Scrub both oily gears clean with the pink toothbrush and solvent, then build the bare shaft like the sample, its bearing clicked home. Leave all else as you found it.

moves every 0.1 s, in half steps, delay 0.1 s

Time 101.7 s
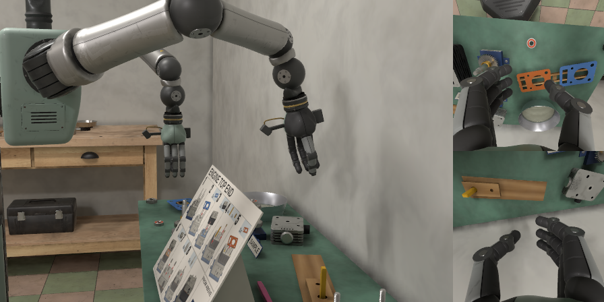C510 R553561556526596508488495599025t500477645i523521647m500520647r477521647e485476497 L459584646500600500482500598054t500537645i523464646m500465647r477465647e418479698

L451500610e404510563
L452506609e409514552
L454516608e413520544
L456534601e424530535
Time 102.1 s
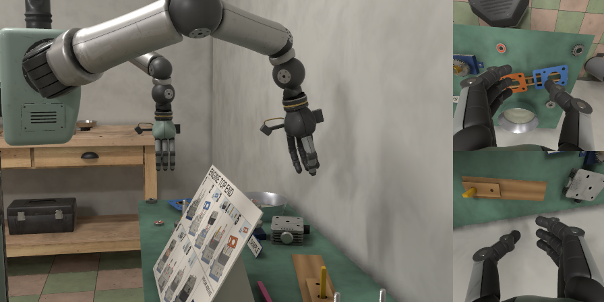C510 R553561556526596508488495599025t500477645i523521647m500520647r477521647e485476497 L449585670500600499482501598054t500537645i523464646m500465647r477465647e397481712

L461554590e437548530
L463570583e442560526
L465578579e450570520
L469580574e457568516
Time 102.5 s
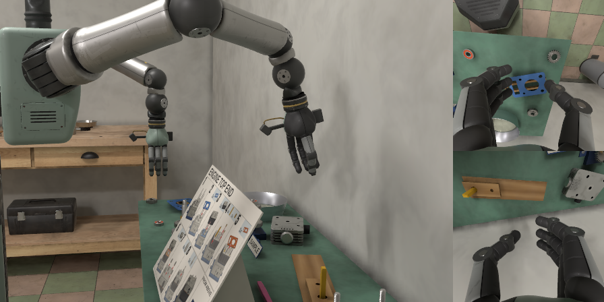C510 R553561556526596508488495599025t500477645i523521647m500520647r477521647e485476497 L440596690500600499482501598054t500537645i523464646m500465647r477465647e381491720

L471574565e469554509
L478558544
L488540524
L496518508
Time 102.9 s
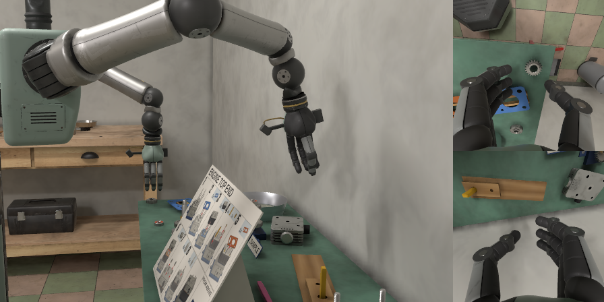C510 R553561556526596508488495599025t500477645i523521647m500520647r477521647e485477497 L434612704499600499482501598054t500537645i523464646m500465647r477465647e373502722

hold
hold
hold
hold
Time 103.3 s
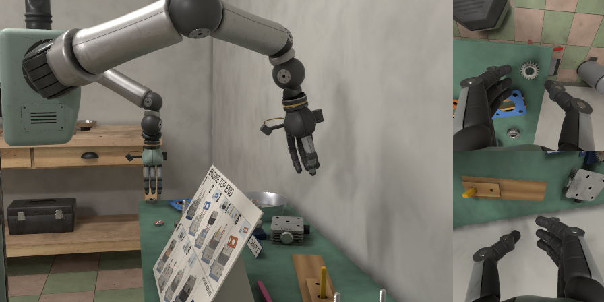C510 R553561556526596508488495599025t500477645i523521647m500520647r477521647e485476497 L434614705500600500482500598054t500537645i523464646m500465647r477465647e373503722

hold
hold
L499498496
hold
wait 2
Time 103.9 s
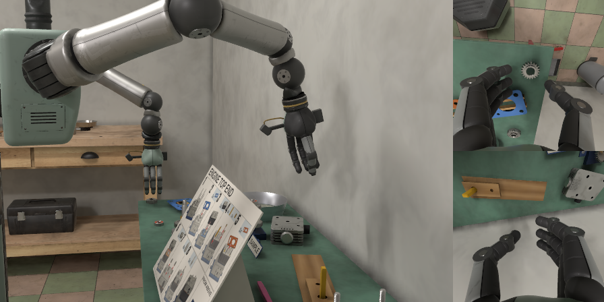C510 R553561556526596508488495599025t500477645i523521647m500520647r477521647e485476497 L434614705500600500482500598054t500537645i523464646m500465647r477465647e373503722

L497510500t500497500i500503500m500503500r500503500
L497522502t500496500i500502500m500502500r500502500
L497538502t500499500i500501500m500501500r500501500
L497548502502498499500t500498500i500501500m500501500r500501500e510532497
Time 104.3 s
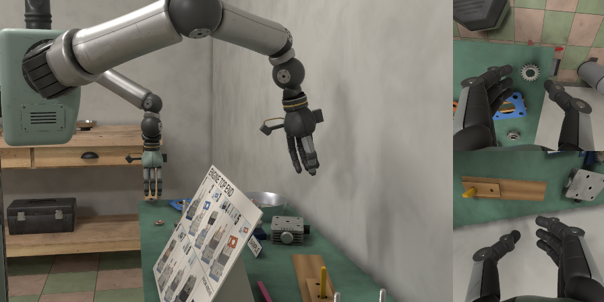C510 R553561556526596508488495599025t500477645i523521647m500520647r477521647e485476497 L434617705500600500482500598051t500535645i523466646m500466647r477466647e374504722

L497544502t500499500i500502500
L496530501
L499514498i500501500m500501500r500501500
Lt500498500i500501500m500501500r500501500
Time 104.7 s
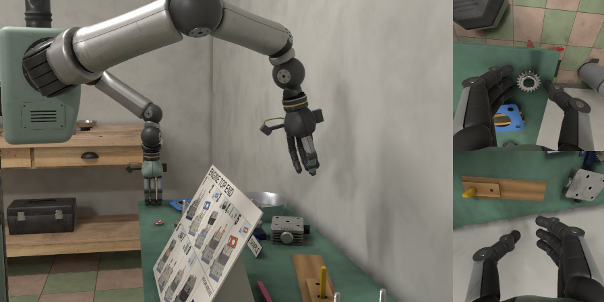C510 R553561556526596508488495599025t500477645i523521647m500520647r477521647e485476497 L434625706500600500481500598049t500534645i523468646m500467646r477467646e375509721

Lt500495500i500504500m500504500r500504500
Lt500491500i500508500m500508500r500508500
Lt500488500i500511501m500511500r500511500
Lt500488500i500511501m500511500r500512500
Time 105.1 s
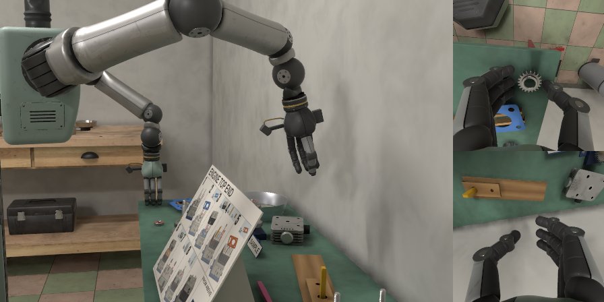C510 R553561556526596508488495599025t500477645i523521647m500520647r477521647e485476497 L434625706500600500481500598044t500532645i523470646m500470646r477470646e375509721

Li500511500m500511500r500511500
Lt500496499i500499500m500501500r500499500
Lt500491496i500499499m500505498r500499499
Lt500484494i500502498m500508497r500501498
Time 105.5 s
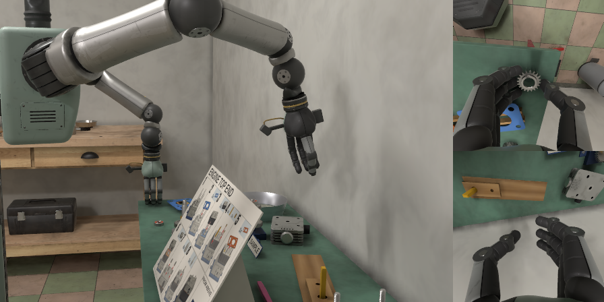C510 R553561556526596508488495599025t500477645i523521647m500520647r477521647e485476497 L434625706500600501481500598035t500527646i523480647m500475647r477482647e375509721

Li500504498r500504498
Lt500485495i500506499m500512498r500505499
Lm500511499
Li500505499r500502500
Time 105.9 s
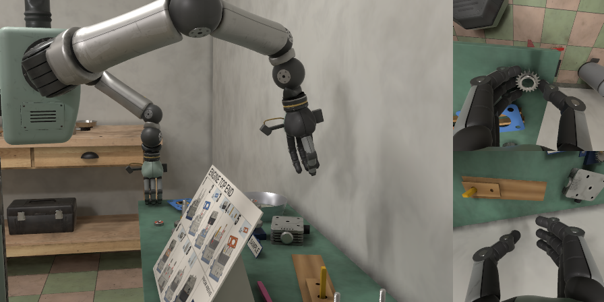C510 R553561556526596508488495599025t500477645i523521647m500520647r477521647e485476497 L434626706500600500481500598033t500524644i523479645m500474646r477483645e375509721

hold
hold
L498494497500502500500
L498482491
L505460484502506499500t500486496i500506499m500515497r500501500
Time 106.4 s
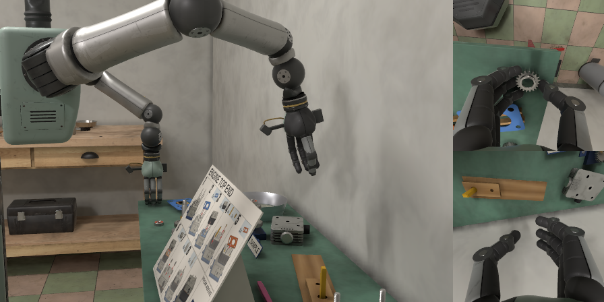C510 R553561556526596508488495599025t500477645i523521647m500520647r477521647e485476497 L434625706500600500482500598033t500524644i523479646m500473647r477485645e375509721

L509440473502510499500i500507498m500516496
L513422458501512502500
L517412447501516502500
Re502504506 L526404435500520500500e534460495
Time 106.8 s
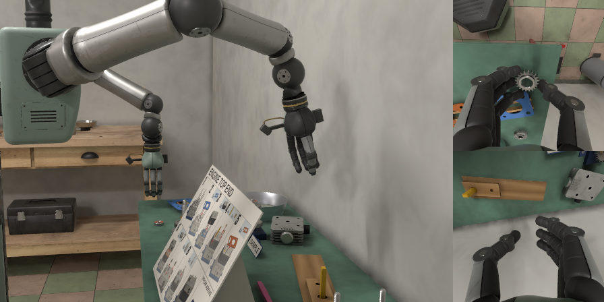C510 R553561556526596508488495599025t500477645i523521647m500520647r477521647e485476497 L435614700500600500488500599033t500523644i523479646m500473647r477486644e374506722

L529404425500524500500e546456490
L533412415501526502500e563450484
L534428406500526503500e581440474
L536446399498526501500e593432460
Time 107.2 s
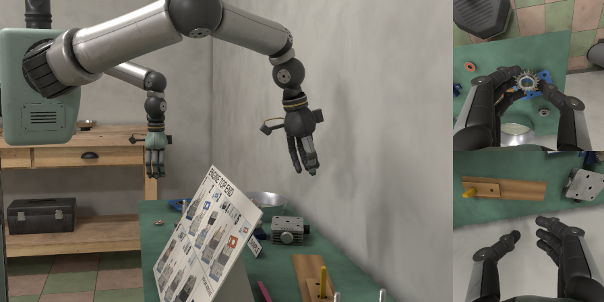C510 R553561556526596508488495599025t500477645i523521647m500520647r477521647e485476497 L442594685501600500505500600033t500523644i523479646m500473647r477486644e383496720

L542460393500526500500e601440451
L542476387500524500500
L545490380498524501500m500517495
L545500378498526501500
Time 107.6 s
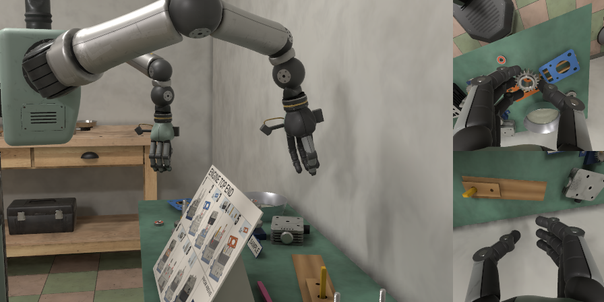C510 R553561556526596508488495599025t500477645i523521647m500520647r477521647e485476497 L451585662500600501523499597033t500523644i523479646m500473647r477486644e403484710

L548502378500526500500e605496417
L548506381500524500500e597496409
L544510383499524498500
L537518394499522498500
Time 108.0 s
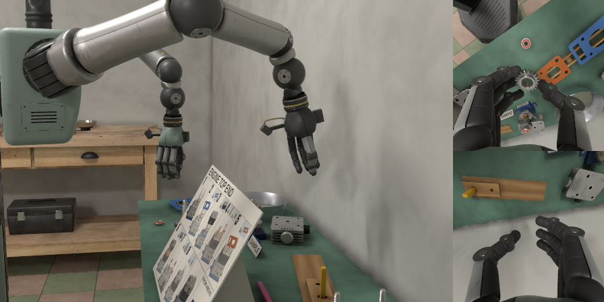C510 R553561556526596508488495599025t500477645i523521647m500520647r477521647e485476497 L462586636499600501541500591033t500523644i523479646m500473647r477486644e426483692

L533522412499520498500
L525524431499516498500
L518524451499510498500
L510522470500506500500
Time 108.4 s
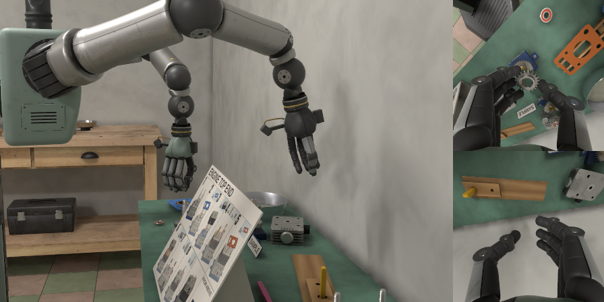C510 R553561556526596508488495599025t500477645i523521647m500520647r477521647e485476497 L469591615500600500554500584033t500523644i523479646m500473647r477486644e439488675

L503516485500504500500
L499508496
L498502501
hold
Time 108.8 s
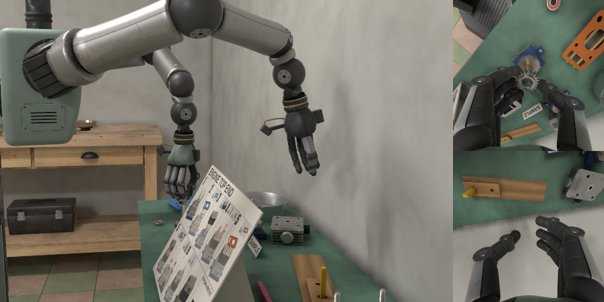C510 R553561556526596508488495599025t500477645i523521647m500520647r477521647e485476497 L471595611500600501557500582033t500523644i523479646m500473647r477486644e442490670

hold
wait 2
L497498502
L495498504
hold
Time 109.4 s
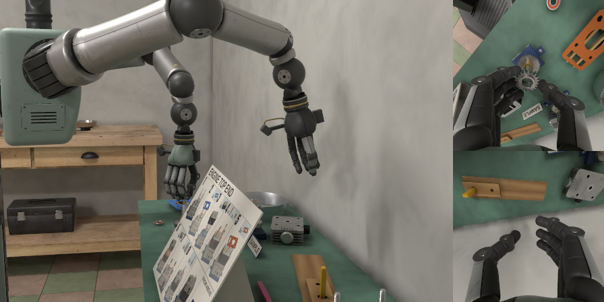C510 R553561556526596508488495599025t500477645i523521647m500520647r477521647e485476497 L471595611500600500557500582033t500523644i523479646m500473647r477486644e442491670

hold
hold
L500498500
L503498500t500487496i500506499m500517494
L506500501
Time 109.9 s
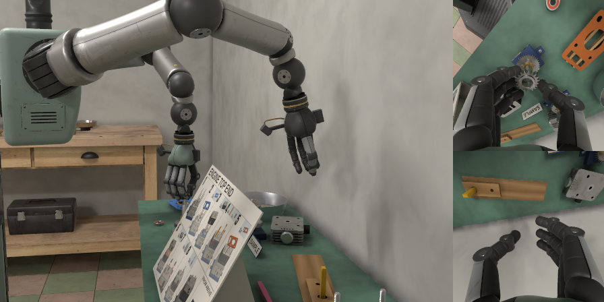C510 R553561556526596508488495599025t500477645i523521647m500520647r477521647e485476497 L471595611500600500557500582033t500523644i523479646m500473647r477486644e442491671

L507500500499500498500
L506502498
L502506499
L498508501
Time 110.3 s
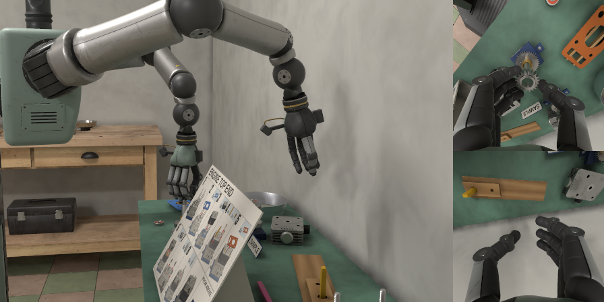C510 R553561556526596508488495599025t500477645i523521647m500520647r477521647e485476497 L473596611500600500557500582033t500524645i523479646m500473647r477486644e442491670

L498508501
L497510502
L497510502
L498510501
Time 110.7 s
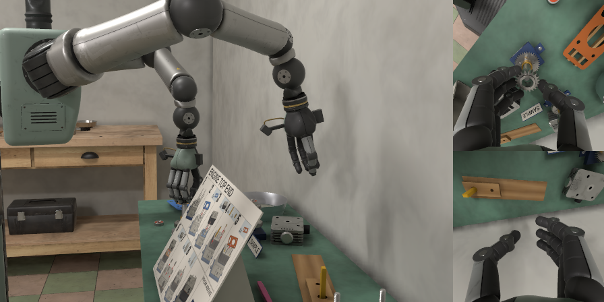C510 R553561556526596508488495599025t500477645i523521647m500520647r477521647e485476497 L473598611500600500557500582033t500524645i523479646m500473647r477486644e442493670

L497510500e502500496
L497510500
L497508500
L497508502
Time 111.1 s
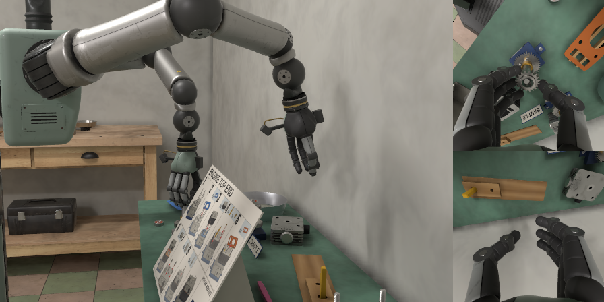C510 R553561556526596508488495599025t500477645i523521647m500520647r477521647e485476497 L473600611500600500557500582032t500524645i523480646m500474646r477486644e443493669

hold
hold
hold
L500508503
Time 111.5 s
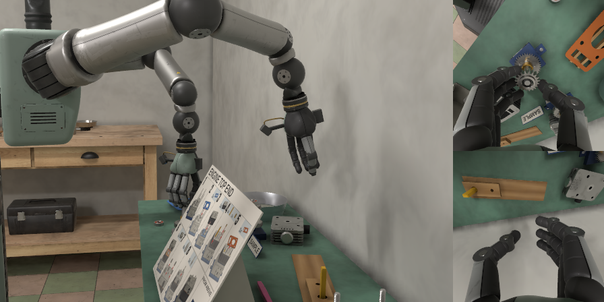C510 R553561556526596508488495599025t500477645i523521647m500520647r477521647e485476497 L473601611500600500557500582032t500524644i523479646m500474646r477486644e443494669

L498516501
L498526501
L498532501
L497528500
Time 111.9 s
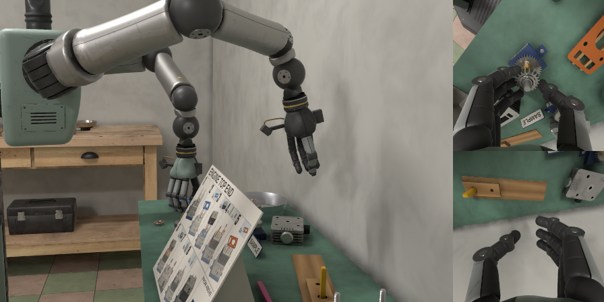C510 R553561556526596508488495599025t500477645i523521647m500520647r477521647e485476497 L473605611500600500557500582032t500524644i523479647m500474646r477486644e443496669

L497520500500500500500t500490498i500504499m500513497
Lt500497499i500501500m500504499
Lt500500499i500499500m500499500
Lt500501500r500499500
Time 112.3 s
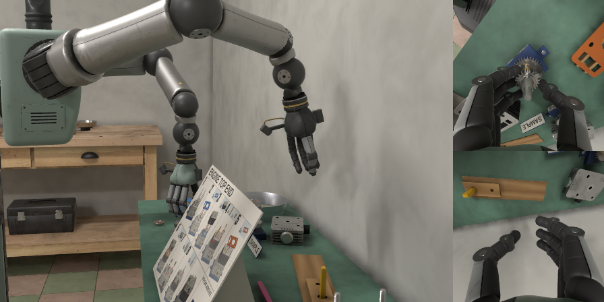C510 R553561556526596508488495599025t500477645i523521647m500520647r477521647e485476497 L473609611500600500557500582034t500525645i523479647m500473646r477486644e444499668

Li500499500m500499500r500498500
Lt500501500i500499500m500499500
Lt500503500i500497500m500497500r500496500
Lt500507500i500491500m500493500r500490501
Lt500509500i500489500m500492500r500485502
Lt500506500i500493500m500495500r500487502
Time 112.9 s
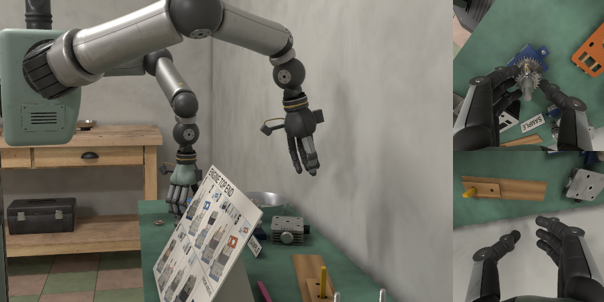C510 R553561556526596508488495599025t500477645i523521647m500520647r477521647e485476497 L473609611500600500557500582042t500528645i523474647m500469646r477481645e444499668

Lt500504500m500498500r500491501
Lm500501500
Lm500502500
Lm500503500
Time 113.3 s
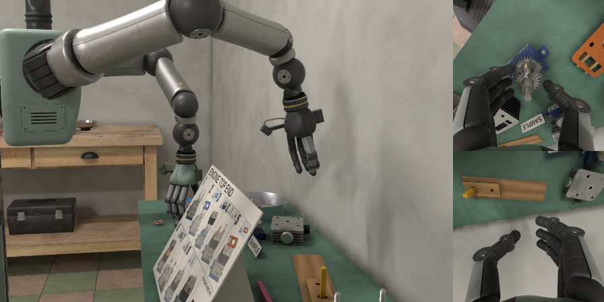C510 R553561556526596508488495599025t500477645i523521647m500520647r477521647e485476497 L473609611500600500557500582051t500534645i523467647m500465646r477468647e444499668

hold
Lm500501500
hold
L498496501
L498480501
L497458502t500502500i500498500m500499500r500498500
L499428508500496500500t500505500i500494500m500495500r500494500
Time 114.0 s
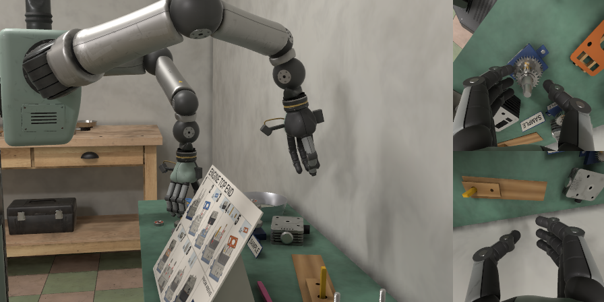C510 R553561556526596508488495599025t500477645i523521647m500520647r477521647e485476497 L473606611500600500557500582050t500534645i523467647m500467646r477467647e444498668

L502410519500488500500t500508500i500492500m500492500r500492500
L510416546500470500500
L517438575500452500500e468466550
L526458603498436501500e461470557
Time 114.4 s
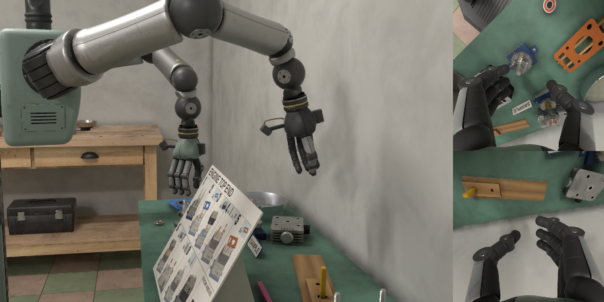C510 R553561556526596508488495599025t500477645i523521647m500520647r477521647e485476497 L475590618500600500543500590063t500541645i523460647m500460646r477460647e440489674

L531474620498426501500e456474558
L533484626500420500500e458488554
L530490625500420500500e465504547
L531494627500420500500
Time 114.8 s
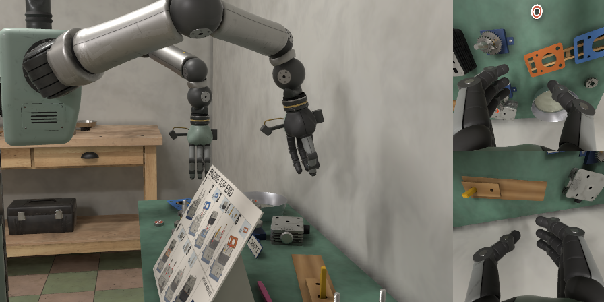C510 R553561556526596508488495599025t500477645i523521647m500520647r477521647e485476497 L482584643500600499488501599065t500542645i523459647m500459646r477460646e431484686

L532500624500422500500
L532504624500420500500
L531508623502420499500
L529526614502422499500
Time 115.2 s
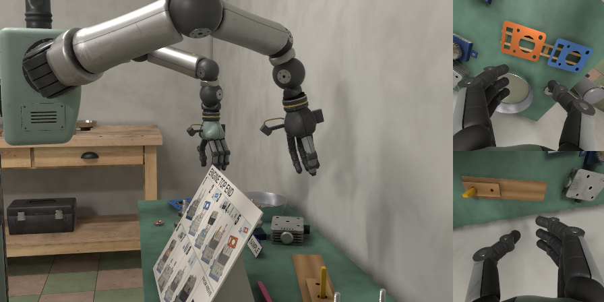C510 R553561556526596508488495599025t500477645i523521647m500520647r477521647e485476496 L490585670500600499434500575066t500542645i523459647m500459646r477459646e424487695

L527548605500422500500
L526570596500420500500e523556485
L525582589502422499500
L521586580502430499500
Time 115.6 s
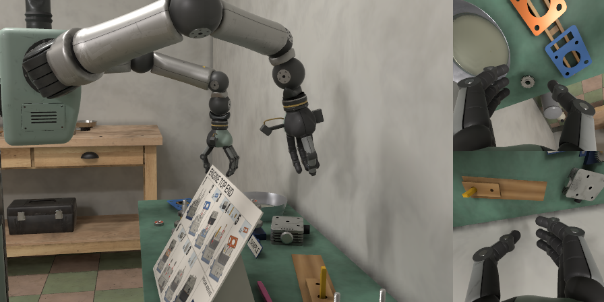C510 R553561556526596508488495599025t500477645i523521647m500520647r477521647e485476496 L496597693499600499403500525066t500542645i523459647m500459646r477459646e426497696

L516584571502436499500
L512562549502456499500
L505542526502476499500
L502518509502490499500
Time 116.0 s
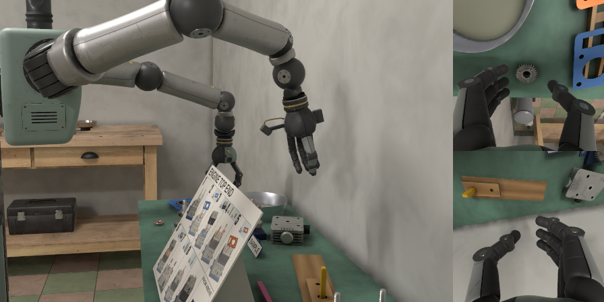C510 R553561556526596508488495599025t500477645i523521647m500520647r477521647e485476496 L500613707499600499401499484066t500542645i523459647m500459646r477459646e432512688

hold
L498498497
hold
L494502499500502497500t500498500i500502500m500502500r500502500
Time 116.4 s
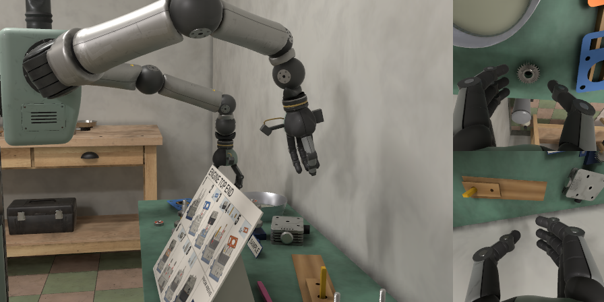C510 R553561556526596508488495599025t500477645i523521647m500520647r477521647e485476496 L500614707500600500402499481066t500542645i523459647m500459646r477459646e434515685

L496510501500512497500t500497500i500501500m500501500r500501500
L495520504500524500500t500491499i500505499m500505500r500505500
L495536504500532500500t500499500i500501500m500501500r500501500
L497546502502534499500t500493500i500504500m500505500r500505500
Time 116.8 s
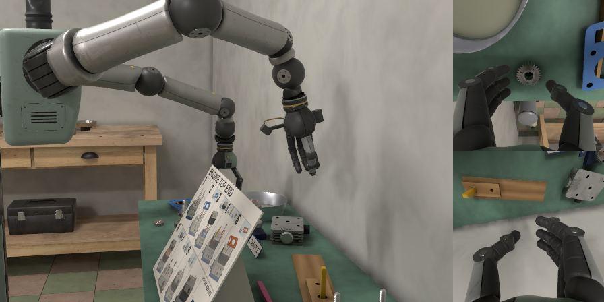C510 R553561556526596508488495599025t500477645i523521647m500520647r477521647e485476496 L500618708500600500400500493059t500538644i523462646m500462646r477462647e434516685

L496542501502524499500t500502500i500499500m500500501r500499500
L494530499r500499500
L494512499500502500500i500499500m500499500
hold
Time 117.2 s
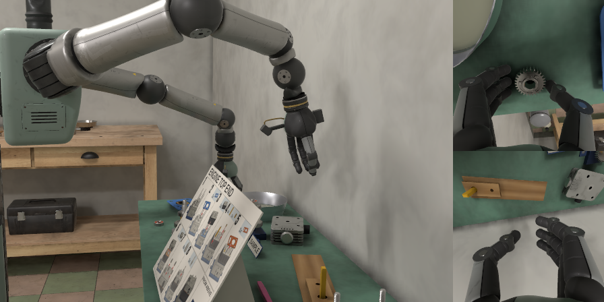C510 R553561556526596508488495599025t500477645i523521647m500520647r477521647e485476496 L501625708501600500400501508057t500538644i523462646m500463647r477462647e436523680

L492504499500500500500t500496500i500504500m500504500r500504500
Lt500492500i500507500m500507500r500507500
Lt500489500i500510500m500510500r500510500
Lt500488500i500512500m500512500r500512500
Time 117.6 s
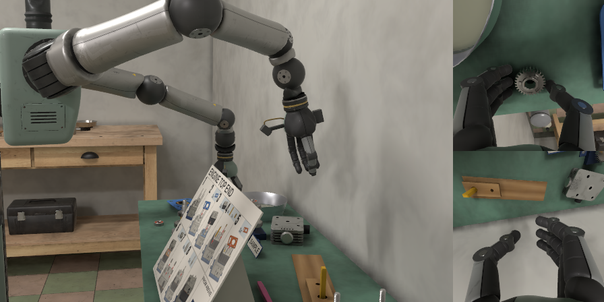C510 R553561556526596508488495599025t500477645i523521647m500520647r477521647e485476497 L501625709501600500400501508052t500536645i523466646m500467647r477466647e436523679

Lt500498500i500501500m500501500r500501500
Lt500492498i500500499m500504499r500501499
Lt500485496i500503499m500508498r500503499
Lt500483495i500505498m500509498r500505498
Lt500481495i500508498m500513497r500508498
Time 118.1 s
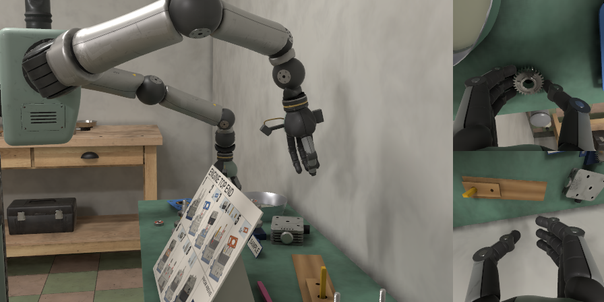C510 R553561556526596508488495599025t500477645i523521647m500520647r477521647e485476497 L501625709501600500400501508045t500532644i523472646m500469646r477473646e436523679

Li500507499m500515498
Lm500516497
Lt500482495i500507499m500517497r500503500
hold
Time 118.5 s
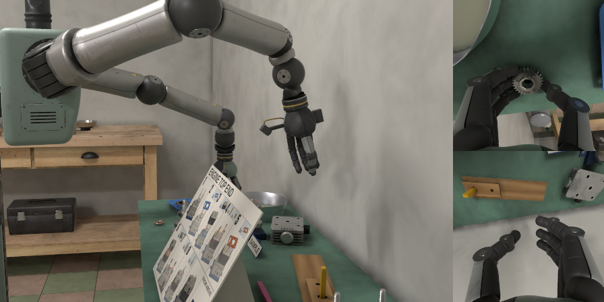C510 R553561556526596508488495599025t500477645i523521647m500520647r477521647e485476497 L500626709501600500400501508044t500530644i523475646m500468646r477479644e436523679

L495494496500500500500
L492478493500502500500
L488450481500508500500
L482418463500518500500
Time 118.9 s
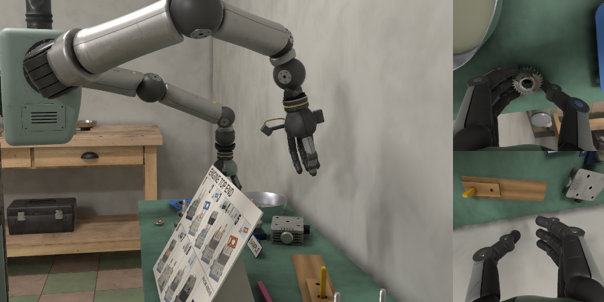C510 R553562556526596508488495599025t500477645i523521647m500520647r477521647e485476497 L500623708501600500400501510044t500529644i523474646m500468647r477479645e435521681

L478398444500528500500
L474394429500534500500
L474396419500540500500e475428527
L474402419500542503500e484430512
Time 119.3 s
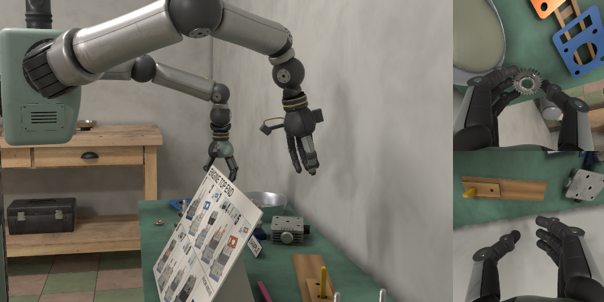C510 R553561556526596508488495599025t500477645i523521647m500520647r477521647e485476496 L496602695501600500405501531044t500529644i523474646m500468647r477479645e427505695

L473414415500542503500e491438502
L472432403498540501500e500442490
L467458394500540503500e507452482
L463480385500540503500e517460472
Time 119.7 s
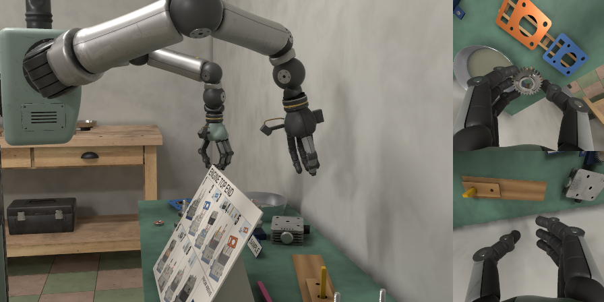C510 R553562556526596508488495599025t500477645i523521647m500520647r477521647e485476496 L491586676501600500419501558044t500529644i523474646m500468647r477479645e423491697

L462494381500540500500
L462498378500540500500
L464498377498540501500
L462502378498540501500
